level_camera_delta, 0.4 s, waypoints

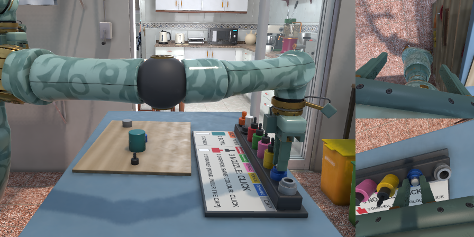R 239 301 640, 0 100 1, 0 1 -100, 21. L -566 153 1059, 0 100 0, 95 0 -32, 110. Base. Camera 384, 0 30 96, 100 -1 0

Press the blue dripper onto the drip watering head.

R499485501500500500507 L500500500 B500500500
